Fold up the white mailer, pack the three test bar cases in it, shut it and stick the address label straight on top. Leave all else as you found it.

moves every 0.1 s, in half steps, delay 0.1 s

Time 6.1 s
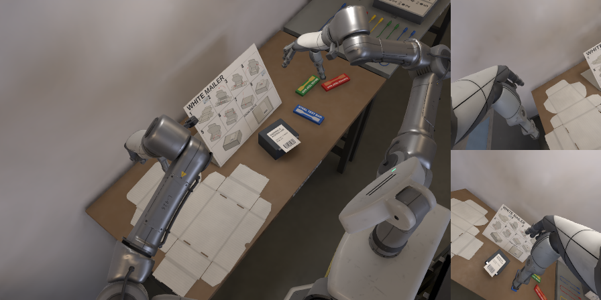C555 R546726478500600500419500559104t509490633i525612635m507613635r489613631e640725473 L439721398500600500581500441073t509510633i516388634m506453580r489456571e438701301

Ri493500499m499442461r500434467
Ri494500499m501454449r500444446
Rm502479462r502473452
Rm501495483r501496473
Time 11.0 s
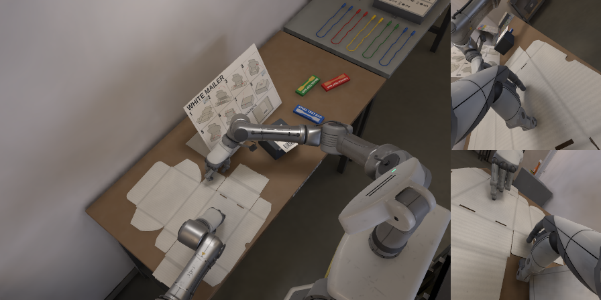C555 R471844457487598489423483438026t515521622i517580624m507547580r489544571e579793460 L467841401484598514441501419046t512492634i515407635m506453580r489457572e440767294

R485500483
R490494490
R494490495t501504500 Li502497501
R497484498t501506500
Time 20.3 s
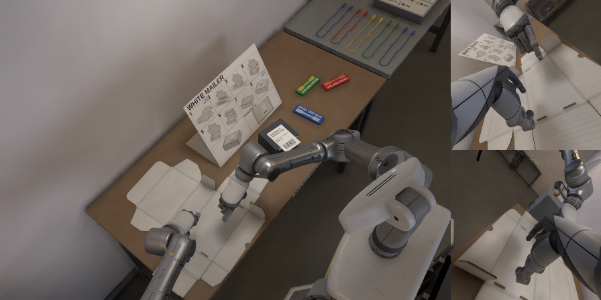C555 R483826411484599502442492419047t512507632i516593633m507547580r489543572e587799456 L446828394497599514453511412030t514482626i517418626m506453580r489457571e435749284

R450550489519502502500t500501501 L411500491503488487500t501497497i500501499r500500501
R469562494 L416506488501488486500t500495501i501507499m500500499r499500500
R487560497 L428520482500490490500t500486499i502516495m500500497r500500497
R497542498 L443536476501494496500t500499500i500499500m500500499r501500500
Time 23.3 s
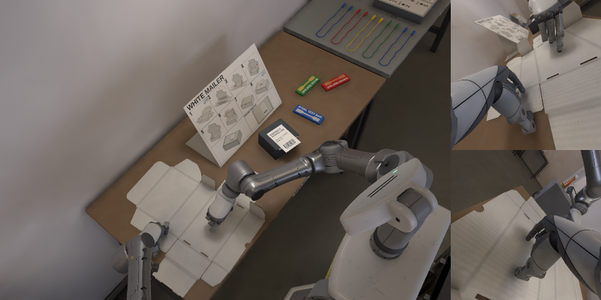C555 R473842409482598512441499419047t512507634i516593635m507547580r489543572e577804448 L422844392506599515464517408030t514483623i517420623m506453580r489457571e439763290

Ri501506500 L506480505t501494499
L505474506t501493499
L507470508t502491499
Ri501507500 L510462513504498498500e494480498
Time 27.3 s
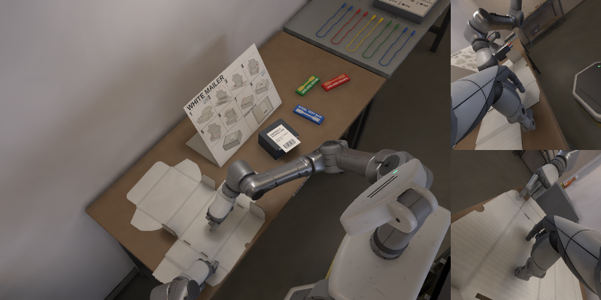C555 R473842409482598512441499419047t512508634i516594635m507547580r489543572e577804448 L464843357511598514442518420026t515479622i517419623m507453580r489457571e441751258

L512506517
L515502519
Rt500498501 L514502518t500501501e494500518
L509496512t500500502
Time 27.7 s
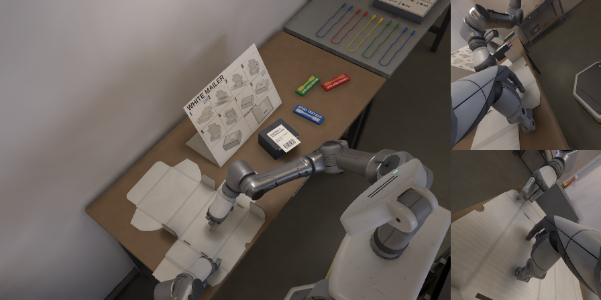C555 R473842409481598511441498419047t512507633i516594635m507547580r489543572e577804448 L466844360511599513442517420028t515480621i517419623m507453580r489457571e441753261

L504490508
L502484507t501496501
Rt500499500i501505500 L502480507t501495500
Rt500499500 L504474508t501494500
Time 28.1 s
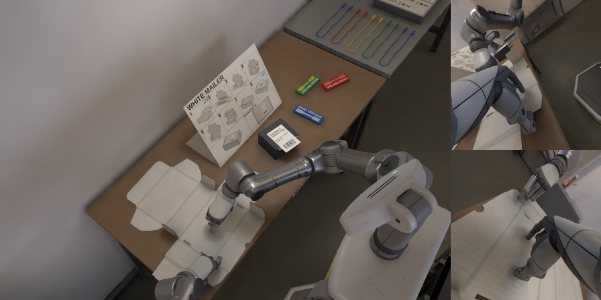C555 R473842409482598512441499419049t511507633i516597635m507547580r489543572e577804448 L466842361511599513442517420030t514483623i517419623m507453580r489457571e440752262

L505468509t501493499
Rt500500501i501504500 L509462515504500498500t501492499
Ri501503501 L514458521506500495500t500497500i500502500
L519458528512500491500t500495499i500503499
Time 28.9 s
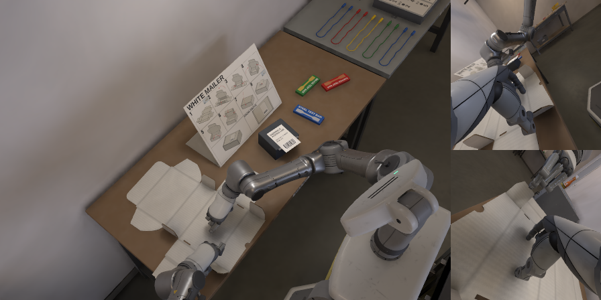C555 R473842409481598512441499419049t511507634i516596635m507547580r489543572e577804448 L472827369518595526445532423027t514482621i517424623m507453578r489456569e440749260

Rt501522499i502478499 L536524545513500490500t500494501i500505499m500500498r500499498e502550530
Rt501519499i502480499m500500497r500500497 L533536539508500493500t499497502i501507499m500499498e504550531
Rt501516499i502484499m500500497r500500497 L527534534506500495500t500497500i501503499e504544528
Rt500510500i501492500m500500497r500500497 L522536527505500496500t500497500i500503500
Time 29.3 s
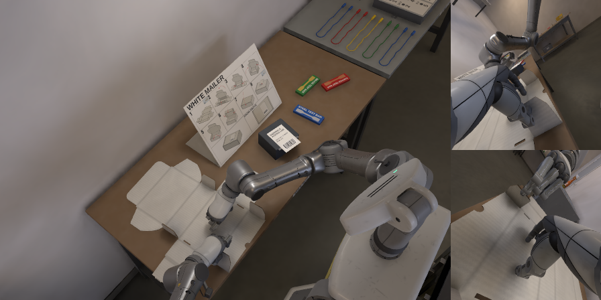C555 R473841409482598512441499419040t512511634i516588635m507547576r489543568e577804448 L479831378525591533446541426014t516472621i518431622m507453575r489456567e441758266

Rt500506500i501497500m500500497r500500497 L516538522504500498500t500497500i500502500
Rt500504500i501499501m500500497r500501497 L511538516t500496500i500503500
Rt500502500i501501501m500500497 L508534509t500495499i501504499
Rt499501500i501502501m500500499r500502499 L505520504t500495499i501505499
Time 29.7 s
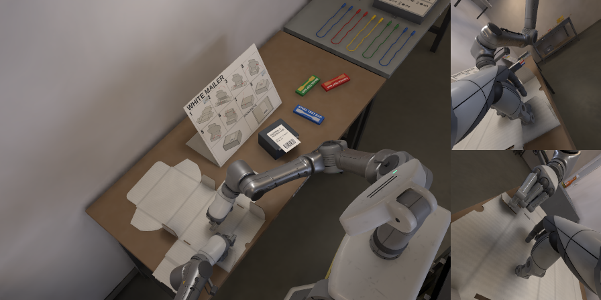C555 R473841409482598512441499419040t512511634i515587635m507547572r489544564e577804448 L482840382526590535447543427009t517468621i519433622m507453575r489456567e442767270

Rt499500500i501503500m500500501r500501501 L502504501t499501502i499497502m500501504r500501504
Ri501504500m500500503r500500502 L497482498492500507500
Rt499499500m500500504r500499503 L493464492482500514500t499503502i499495502e459394539
Ri501505501r500499503 L486456482476500517500t500503501m500499502e462378536
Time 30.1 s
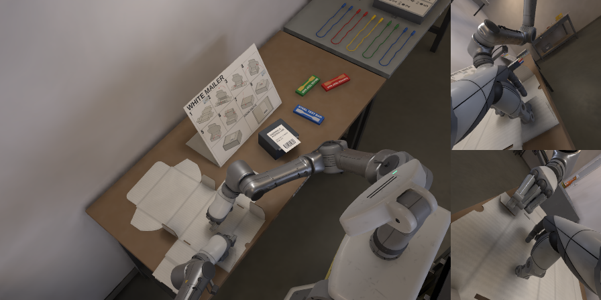C555 R473842409482598512441499419041t512511634i515587635m507547573r489545565e577804448 L481839382523592531446539425008t517467622i518431623m507454579r489457570e441765272

Rm500500503r500499503 L482460474476500517500r500500501e481416515
Rt500498500 L488476480484498511500t500501500e494464498
Ri501505500m500500502 Lt500499500e498490499
Rr500500501 L500500500499500502500t500499499
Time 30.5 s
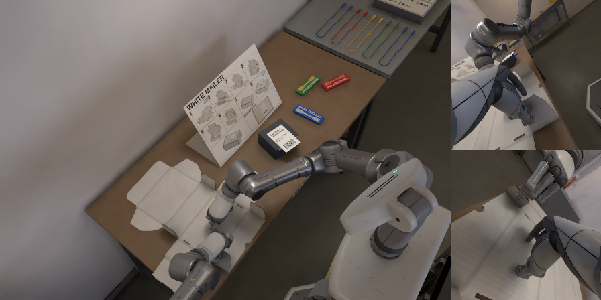C555 R473842409481598512442499419041t512511634i515588635m507547577r489544568e577804448 L478832377514597518443523421012t516470623i518430624m507453580r489457571e436747275

Rm500500501
Rr500500501 Lt500499499
Rm500500501
Lt500499500
hold
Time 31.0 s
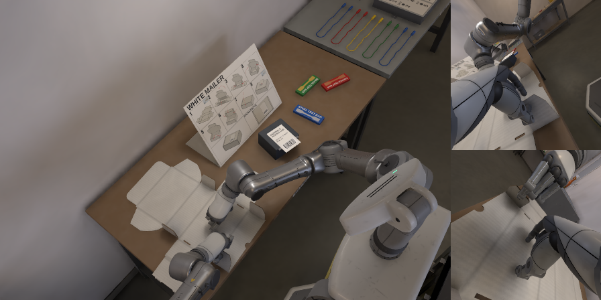C555 R473842409482598512441499419041t512511634i515588634m507547578r489544569e577804448 L478832377513598518443522421011t517469622i518430624m507453580r489457572e436747275

L504502501t500499500
hold
hold
Rr500500501
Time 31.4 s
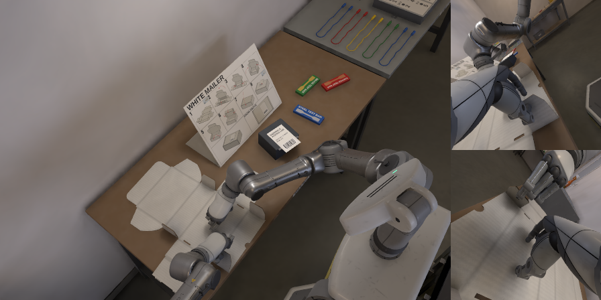C555 R473842409482598512441499419041t512511634i515588634m507547578r489544569e577804448 L478833377513597518443522421010t517468622i518430624m507453580r489457572e436747275

hold
L495498494495500504500
L486496479483500512500
L480498467478500521500t500497500i500504500
L482502461485500529500t501495500i501505500
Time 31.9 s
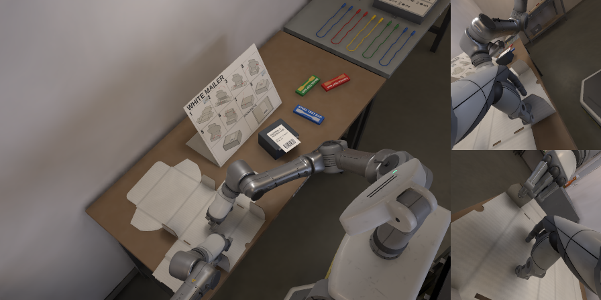C555 R473842409482598512441499419041t512511634i515588634m507547578r489544570e577804448 L476832374507599510442513420010t517468622i518430624m507453580r489457572e436746275

L487504467492498527500i501505500
L495502484t501495500i501505500
Lt501496500i500505500
L499500502t501496500i500505500
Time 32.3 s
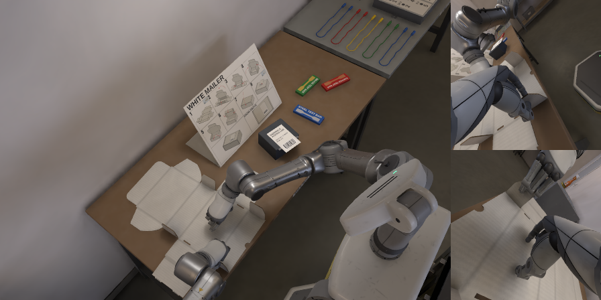C555 R473842409482598512441499419041t512511634i515588634m507547578r489544570e577804448 L473833368493600505442500419001t518462622i519436624m507453580r489457572e437748270

Lt501496500i500505500
Lt501496500i501505499
Lt501496500i501505499
Lt500496498i501505497r500500499
Lt502486493i503515491m500500497r500500497
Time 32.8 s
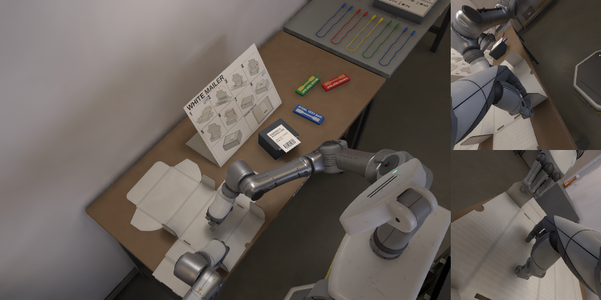C555 R473842409482598512441499419041t512511634i515588634m507547578r489544570e577804448 L473833368493600505441500419000t518458622i520442624m507453580r489457571e437747270

Lt503476487i505523483
Lt503474486i506525482m500500496r500500497
L499496504498500499500t503474486m500500497r500500497
L496492512495500494500t503474486m500500497r500500497
L488490519493500489500t503474486m500500497r500500497
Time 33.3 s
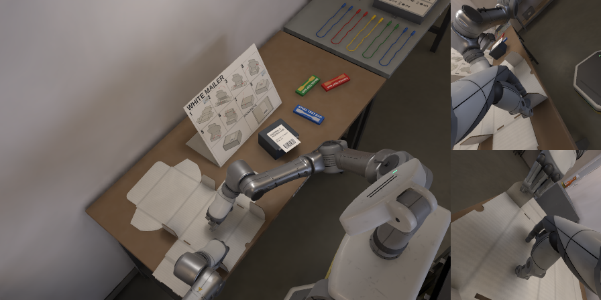C555 R473842409482598512441499419041t512511634i515588634m507547578r489544570e577804448 L473833368494600504441500419000t519456622i520443623m507452576r489456567e437747270

L480488522490502487500t503474486m500500497r500499497
L472488524488502486500t503474486m500500497r500499497
L464490527487500485500t503474486m500500497r500499497e490460558
L460494532486500482500t503473485m500500497r500499497e493478558
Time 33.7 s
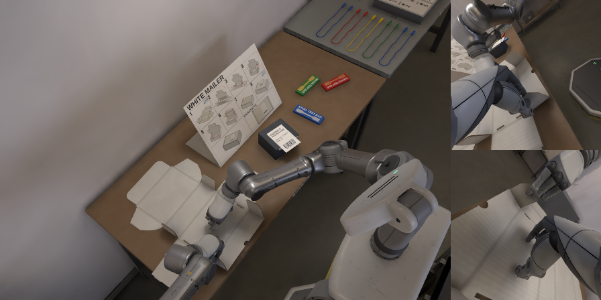C555 R472842409482597513441499419042t512511634i515589634m507547578r489544570e577804448 L469831371503600497441500419000t519457622i520443623m507452572r489456564e435739279

L459500534485500481500t503473486m500500497
L459508534483500479500t503473486m500499498r500499499
L461518531484500478500t503473486r500499499
L465524529486500479500t503473485m500499499
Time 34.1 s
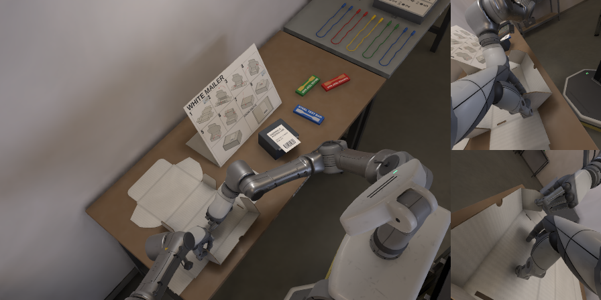C555 R472842409482597513441500419042t512511634i514590634m507547578r489544570e577804448 L462831377518597486442499419000t518457622i520443623m507452568r489455561e434739290

L469530524485500481500t503473485i505524483
L478528518488500486500t503473485
Lt503473485
L505500496504502505500t503473485
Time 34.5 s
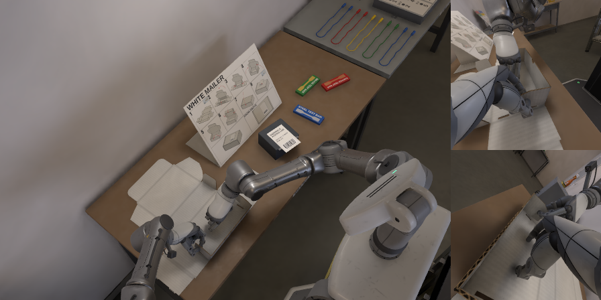C555 R472842409482597513441500419042t512511634i514590634m507547578r489544570e577804448 L456835382532592477442500419000t518457622i520443623m507451568r489454560e435749299

L518484484511502516500t503473485e493468469
L530476475516500522500t501486494i502513493e491448453
L538478471517500524500t500501500i500501500e493446454
L535484474515500517500i500499500
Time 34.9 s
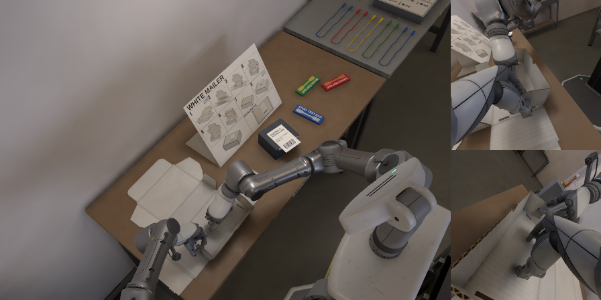C555 R472842409482597513441500419042t512511634i514590634m507547578r489544570e577803448 L458833379523596482441499419000t519457622i520443623m507451568r489454560e434742294

L524490483510500510500t500501500
L513496493505500506500i500499499
L511498496504500505500t500501499i500499499
L506480492505500504500t500502499i500498499
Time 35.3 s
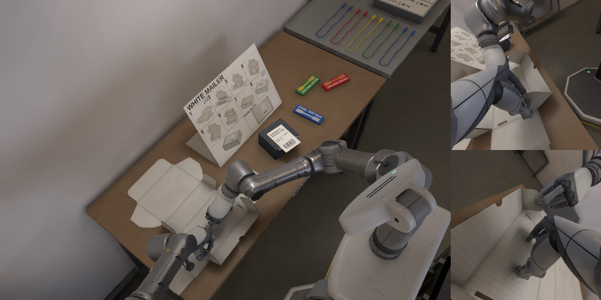C555 R472842409482597513441500419042t512511634i514590634m507547578r489544570e577804448 L463831376513599490441499419000t518459622i520441623m507451568r489454560e434736288

L494452488t499507500i499493500m500501504r500501503
L476442482503500500500t498509501i498490501m500502507r500502506
L459456468506500499500t498511501i498488501m500502508r500502508e505480451
L443472456510500500500t498511500i498489500m500501507r500502507e508490441
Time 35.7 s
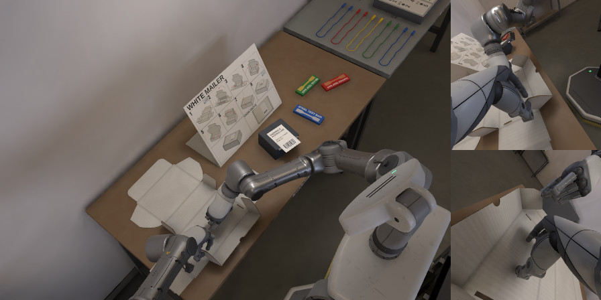C555 R472842409482597513441500419042t512511634i514590634m507547578r489544570e577804448 L461823373511599493442501419005t517465622i519435623m507452571r489455563e434731282

L434486448511500499500t498512500i498489500m500500505r500501505e511504437
L431498449511500499500t499507500m500500504
L430510453510500500500
L435526460510500500500t500497500i500502500r500500501
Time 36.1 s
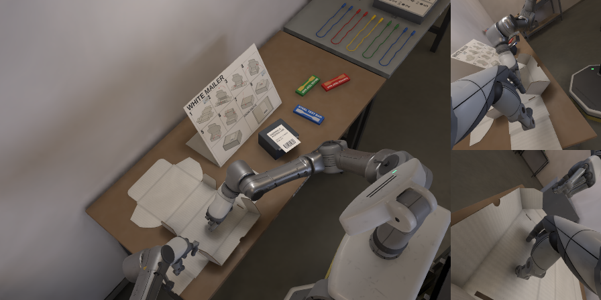C555 R472842409482597513441500419042t512511634i514590634m507547578r489544570e577804448 L448819363511599501442508419024t515478622i517421623m507453579r489457570e436730268

L442546467512500501500t501489498i502510498m500500498r500500499
L446562475512498501500t500496500i500503500m500499500r500500501
L448570479510498500500t500497499i500503499e504556501
L461556485507500501500t499502501i499498501e504546505
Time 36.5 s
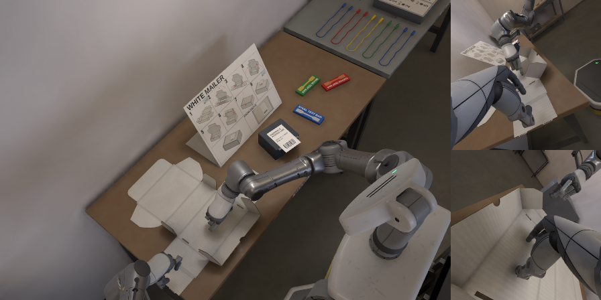C555 R472842409482597513441500419042t512511634i514590634m507547578r489544570e577804448 L434828356511599510442514420015t516471622i518427622m507453579r489457570e438740262

L482526494504500501500e501522506
Li500499501
hold
hold
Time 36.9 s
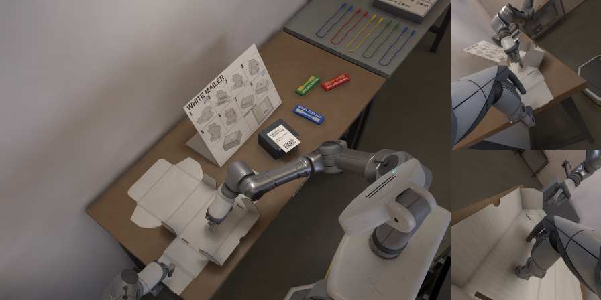C555 R472842409482597513441500419042t512510633i514590634m507547578r489544570e577804448 L429835354511598514442518420018t516473622i517425624m507453580r489457572e439745263

hold
L491524511500504500500
L483546522500508500500
L488546519
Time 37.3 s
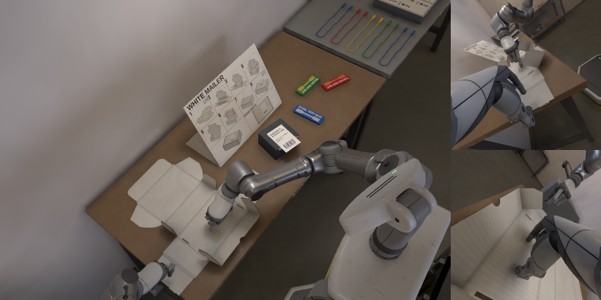C555 R472842409482597513441500419042t512510634i514590634m507547578r489544570e577804448 L428837355511598514441518421018t516473623i517425624m507453580r489457572e439747264

L498532509499502502500
L508514509
L515502517
L515498519
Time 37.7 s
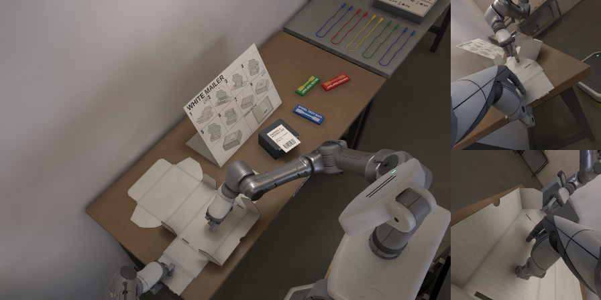C555 R472842409482597513441500419042t512510634i514590634m507547578r489544570e577804448 L427845358511598513439517423018t516473623i517425624m507452580r489457572e438753269

L514498518e496496515
L511494511
L507490508t501496499
L505486506t501493499
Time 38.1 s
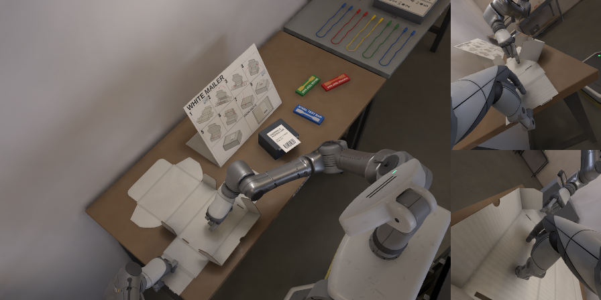C555 R472842409482597513441500419042t512510634i514589634m507547578r489544570e577804448 L429844360511599513439517423024t515479623i517425624m507452580r489457572e438752271

L505482506t502492498
L505476506504500498500t502491498
L507470508508500493500t502490498
L509462512514502488500t502489498
